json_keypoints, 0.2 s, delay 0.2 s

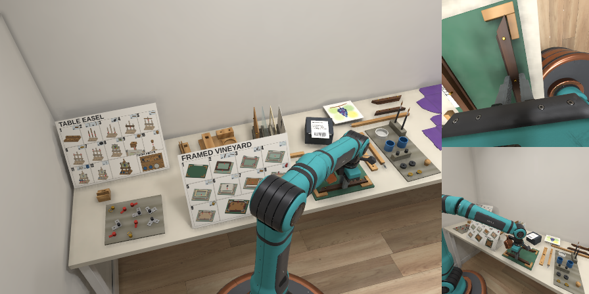R 385 -404 814, 0 1 -100, -100 -2 0, 17. Base. Camera -472 205 2008, 70 -10 -70, -20 -98 -6
{"arm": {"points": [384.5, -405.1, 934.0, 403.2, -403.2, 814.0, 366.2, -404.0, 814.0]}, "base": [0.0, 0.0, 0.000]}

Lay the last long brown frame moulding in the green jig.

{"arm": {"points": [383.2, -402.7, 931.2, 411.2, -402.0, 811.2, 355.3, -403.1, 811.2]}, "base": [0.0, -0.1, 0.000]}
